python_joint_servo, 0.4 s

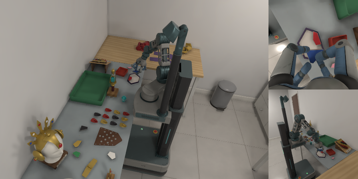R joints 123 -58 24 120 -24 32 16, 226 -395 857, 32 12 -94, 38 -92 1, 39, tips 0 -29 157, 21 0 125, 0 29 158, -21 0 125. Torso joints 573. Base. Camera 62 1210 2034, 8 -75 -66, -98 -17 8
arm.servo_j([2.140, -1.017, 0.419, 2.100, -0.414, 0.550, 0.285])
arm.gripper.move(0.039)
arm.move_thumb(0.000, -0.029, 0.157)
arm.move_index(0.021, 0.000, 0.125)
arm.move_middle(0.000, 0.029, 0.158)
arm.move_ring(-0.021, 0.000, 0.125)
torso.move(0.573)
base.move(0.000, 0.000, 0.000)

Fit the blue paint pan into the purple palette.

arm.servo_j([2.185, -1.011, 0.592, 2.047, -0.425, 0.486, 0.151])
arm.gripper.move(0.024)
arm.move_thumb(0.000, -0.024, 0.155)
arm.move_index(0.021, 0.000, 0.124)
arm.move_middle(0.000, 0.021, 0.156)
